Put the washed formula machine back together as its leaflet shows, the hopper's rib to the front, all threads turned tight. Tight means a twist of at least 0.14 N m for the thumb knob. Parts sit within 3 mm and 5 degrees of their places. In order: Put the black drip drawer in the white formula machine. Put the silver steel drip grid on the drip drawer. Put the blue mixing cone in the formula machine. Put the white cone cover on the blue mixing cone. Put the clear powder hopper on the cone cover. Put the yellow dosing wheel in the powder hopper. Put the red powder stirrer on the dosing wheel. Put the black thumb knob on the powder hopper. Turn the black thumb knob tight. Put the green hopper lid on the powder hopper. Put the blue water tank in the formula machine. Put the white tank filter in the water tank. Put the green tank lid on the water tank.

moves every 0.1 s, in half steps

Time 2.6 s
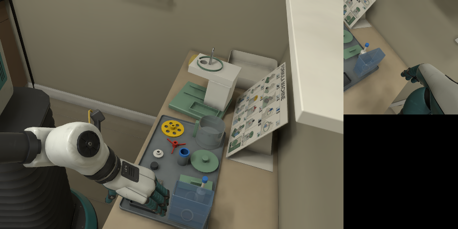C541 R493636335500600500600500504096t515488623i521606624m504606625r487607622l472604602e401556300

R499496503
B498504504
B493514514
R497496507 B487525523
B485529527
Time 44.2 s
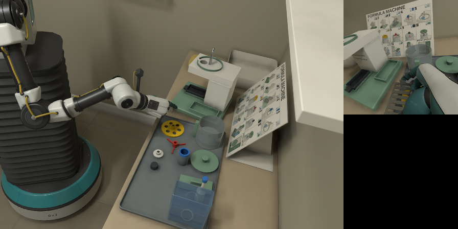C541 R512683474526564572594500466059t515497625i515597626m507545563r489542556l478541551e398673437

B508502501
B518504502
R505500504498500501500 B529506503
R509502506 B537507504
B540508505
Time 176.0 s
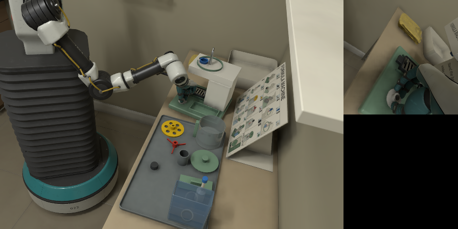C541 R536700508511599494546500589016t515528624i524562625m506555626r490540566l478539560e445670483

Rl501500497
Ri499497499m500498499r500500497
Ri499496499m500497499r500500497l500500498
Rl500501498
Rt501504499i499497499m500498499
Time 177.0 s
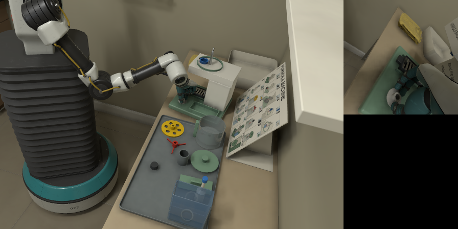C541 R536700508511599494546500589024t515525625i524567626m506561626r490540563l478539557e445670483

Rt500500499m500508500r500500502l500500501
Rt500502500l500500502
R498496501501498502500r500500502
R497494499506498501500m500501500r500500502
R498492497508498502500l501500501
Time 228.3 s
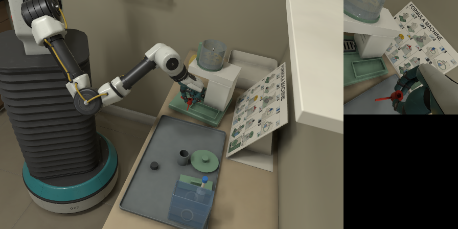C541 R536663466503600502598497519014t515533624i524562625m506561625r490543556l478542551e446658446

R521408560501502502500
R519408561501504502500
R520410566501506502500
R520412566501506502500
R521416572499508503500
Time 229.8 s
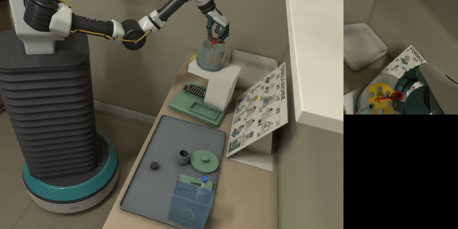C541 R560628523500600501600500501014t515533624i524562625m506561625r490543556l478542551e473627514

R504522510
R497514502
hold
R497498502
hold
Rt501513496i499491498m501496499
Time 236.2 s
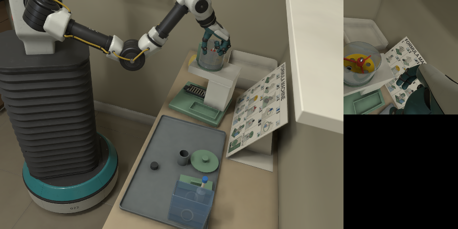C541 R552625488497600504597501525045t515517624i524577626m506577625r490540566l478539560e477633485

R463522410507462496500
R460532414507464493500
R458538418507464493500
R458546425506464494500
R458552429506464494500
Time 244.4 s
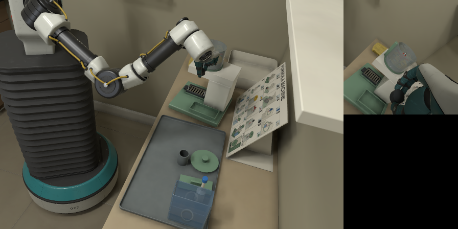C541 R545636477513598516536480591023t515526624i523564626m506563625r490543556l478541551e466637449

R541444592486498508500
R539454596485496510500
R537462602485494510500
R535476605486492508500
R532488605487492506500
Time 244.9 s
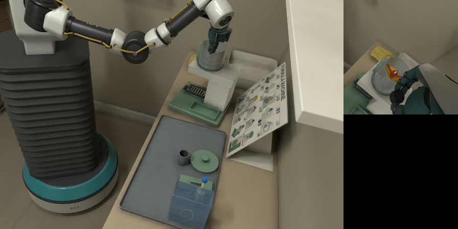C541 R555626502503600505533494594023t515526624i523564626m506563625r490543556l478541551e481619482

R529500600490494504500
R523510589492496503500
R517518572
R511522555
R505528530
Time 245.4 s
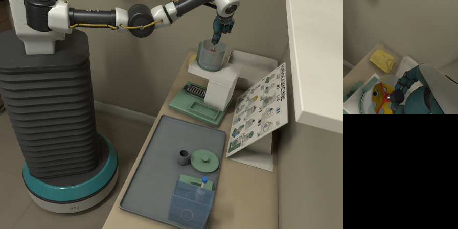C541 R561629523499600499530501595023t515526624i523564626m506563625r490543556l478541551e482604498

R501526509t501515496i499489496m500496499
R497516499t501512497i499490497m500498499
hold
hold
Rt502513497m500497499
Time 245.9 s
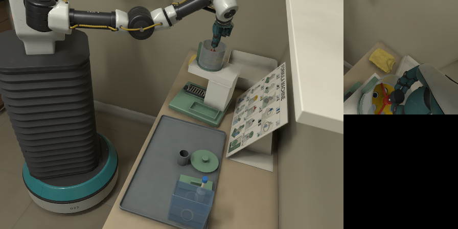C541 R562633524500600500530500595023t515526624i524564626m506564625r490543556l478541551e482607498

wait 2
R496498500t502514497m500496499
hold
Ri498489497
Rt502515496
Ri498489496
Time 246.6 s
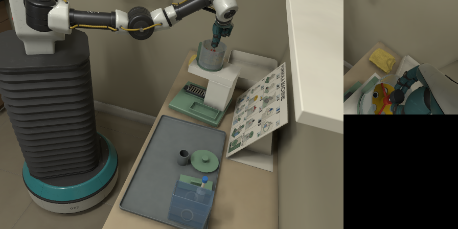C541 R562633524500600500530500595023t515526624i524564626m506564625r490543556l478541551e482607498

Rt502516496m500495498
R494498501i498488496
R493500500
R494502499t502517495
R496504500
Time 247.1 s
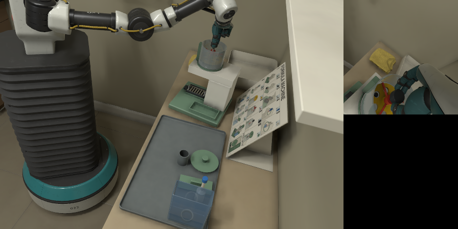C541 R561634524500600500530500595023t515526624i524564625m506564625r490543556l478541551e482608498

R496506500
R495506503t503517495
R497504502
R496508500
R496508500
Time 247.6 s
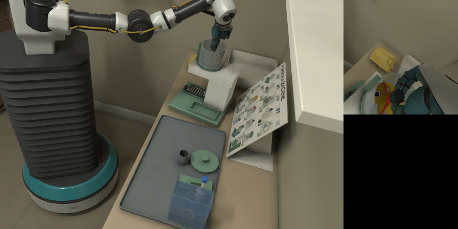C541 R562636524500600500530500595023t515526624i524564626m506564625r490543556l478541551e481610498

R496506500
R496504500
hold
R496496500
hold
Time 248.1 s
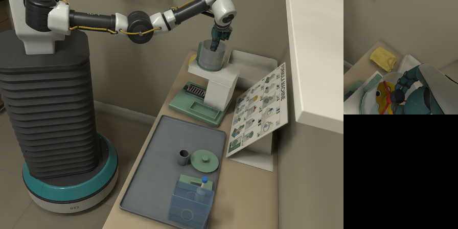C541 R562637524500600500530500595023t515526624i524564626m506564625r490543556l478541551e481611498

hold
hold
Ri498486495
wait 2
R493496500498508501500
R491496501498520501500
R493498500499544498500
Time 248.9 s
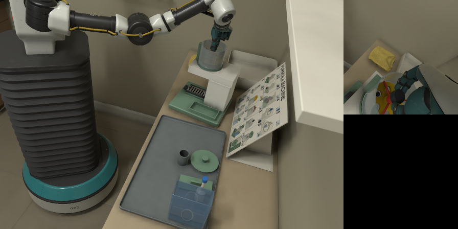C541 R561637524500600499536501593023t514527624i524564625m506564625r490543556l478541551e481614498

R494498501499570498500t503516496i498487496
R494496501500586500500
R496496500500590500500
R496498500500592500500t506515496m500493498
R496498500498592501500
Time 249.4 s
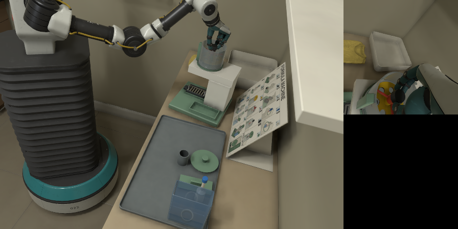C541 R561637524500600500589500545022t513527624i524564625m506565625r490543556l478541551e474631507

R496498500498592501500
R496498500497592499500
R496496500497592499500
R495496503497592499500
R495496503498590501500
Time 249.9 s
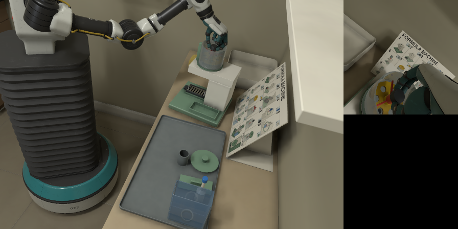C541 R561637524500600500594500465022t515527624i524564626m506564625r490543556l478541551e470628519

R497496502500588500500t504514497i498487496m500494498
R496496500499564498500t502507498i499494498m500497499
R495498503t500500499i500501500m500501500
R495498503498482501500t500498500i500503500m500503500
R497498502499442503500t500496500i500504500m500505500
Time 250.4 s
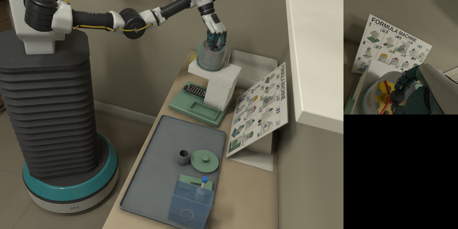C541 R561637524500600499574500432026t515525624i525566626m506566625r490543556l478541551e471621522

R497500502500420500500t500496500i500504500m500504500
R497498502500410500500t500498500
R496498500500406500500i499503500m500502500r500499502l500499501
R497496499500404500500r500497503l501497503
R497498499500406500500r500498506l500498505
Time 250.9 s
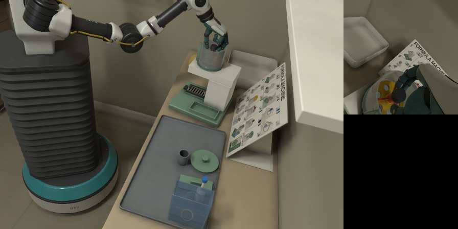C541 R561638524500600499600500506034t515522624i524571626m506571625r490541557l478540552e471632514

R498496501502406499500r500499504
R497496502503406501500l500500502
R497496502501406502500r500500502l501500502
R496496500501412502500t500504501i500494500m500495500r500500505l501500504
R496494500503426501500
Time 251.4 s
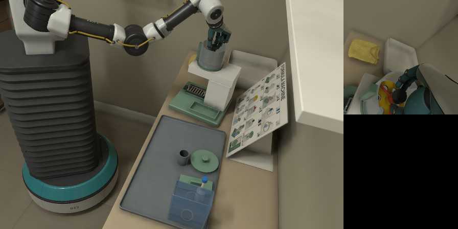C541 R561638524500600499562501579032t515523624i524570626m506570625r490540563l479539557e478625501

R497494499503438501500t500504500i500494500m500495500
R496496500500450500500t500506500i500494500
R496496500t500506500i500494500m500500499
R494496501500506500500t500505499i499496499m500497499r500500499
R496496500500538500500t501511497i499494498m500494498r500500497l500500498
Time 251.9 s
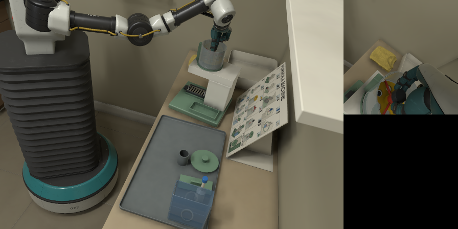C541 R561638524500600499534501594024t515527625i524565626m506567625r490540566l479539560e481615498

R497496502500560500500t502513496i498493497m500492498l501500497
R497496502500572500500t503511497m500493498r500500497
R497496502500578500500t503512497r500500497l501501497
R497496502499580498500t503514496i499492497m500492497r500500497
R496496500499580498500t503515495i499491497r500500497l500500498
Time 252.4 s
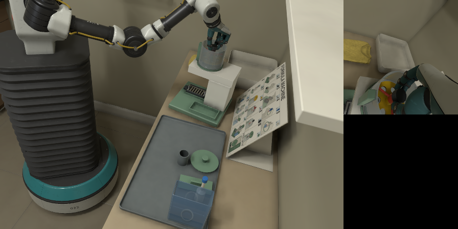C541 R561638524500600500584500555022t515528624i524565625m506566625r490540561l479540555e475631505

R497496499499580498500t503516495m499491497r500500497l500500498
R498494501498580501500l500500498
R497494502498580501500t502515496r500501497l500501498
R497494502497582499500t501510497i498493498m500494498l500501498
R497494499499580498500t501512497i498492498
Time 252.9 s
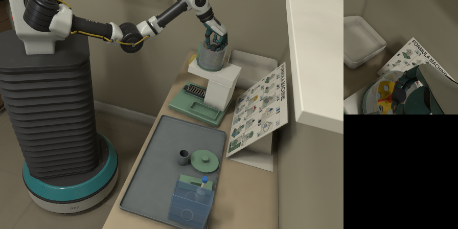C541 R561638524500600500599500485022t516528624i524565625m506565625r491541557l479541552e470631516

R497494499500580500500t501514496m500493497r499501499l500501499
R497494499500582500500t501512497m500494498
R496494500497576499500t500509498i499494498m500496498
R496494500497548499500t500503499i500498499m500498499r501500500
R496494500500512500500t500499500i500501500m500501500l500499500
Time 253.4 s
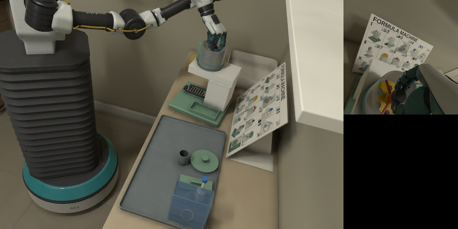C541 R561638524500600499570499428023t515527624i524565625m506566625r490542556l478541551e472619522

R496494500500468500500t500497500i500503500m500503500
R496496500500434500500t500496500i500505500m500505500
R496498500500416500500
R498498501500408500500i500504500r500499501l501500501
R498498501500406500500i500502500r500498503l500500503
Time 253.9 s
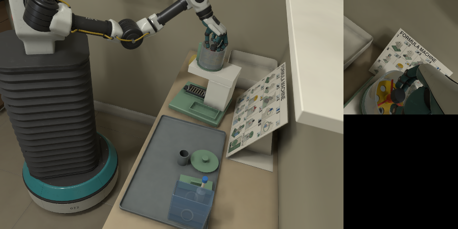C541 R561638524500600499597500476033t515523624i524571625m506571625r491541557l478540551e470630518

R497496502500406500500r499499506l500499503
R497496502501404502500r499500504l500499506
R497496502501404502500r499499503l501499504
R497496502503406501500r500500502l501500504
R497496502503406501500r500500502
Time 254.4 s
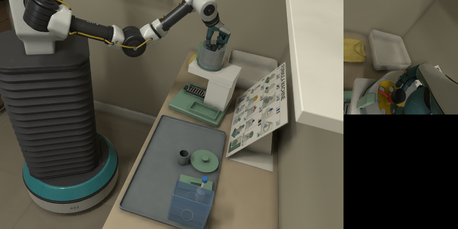C541 R561638524500600499581501559034t515523624i524572625m506571625r490540563l479539558e475630505

R496496500501416502500r500500502
R496496500501430502500r500500502l500500501
R496496500503438501500r500500502
R496496500502454499500
R496496500500478500500
